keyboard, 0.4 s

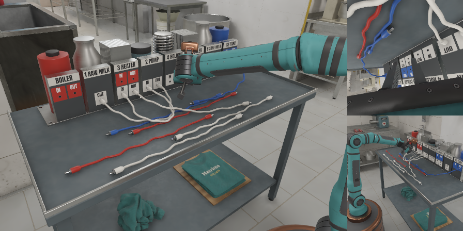R 70 448 1040, 7 60 80, -100 -1 9, 28. Camera 568, 1 51 86, 100 -2 0

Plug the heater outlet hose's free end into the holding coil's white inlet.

> d86 f3 w1 e20
